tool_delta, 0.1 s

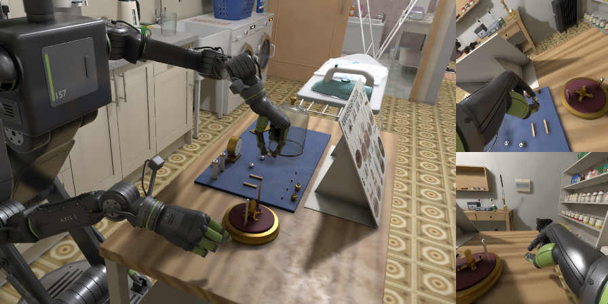R 21 519 592, 73 64 22, 60 -46 -66, 0, tips 15 37 124, 16 57 126, 6 44 75, -10 40 66, -21 39 59. L 135 445 844, -4 99 -13, -96 0 27, 5, tips 15 -33 124, 15 -61 126, 6 -45 65, -10 -42 58, -22 -41 53. Base. Camera 596, 3 47 88, 100 -6 0

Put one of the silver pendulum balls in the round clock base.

R500500500500500500501t500500500i500500500m500500500r500501500l500500500 L550496503499500516495t501494498i501506498m500500500r500501502l500500500 B500500500
